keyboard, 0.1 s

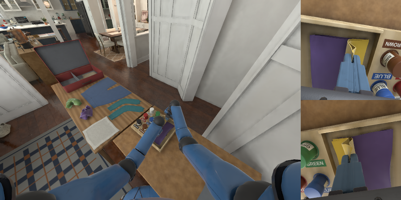R 150 780 558, -14 98 12, 74 18 -64, 2. L 20 781 406, -14 98 12, -74 -18 65, 2. Base. Camera 876, -1 69 72, 100 1 0

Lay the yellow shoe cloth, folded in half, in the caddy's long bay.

R> d5 f6 s4 x2 L> d4 f6 s4 i1 x2
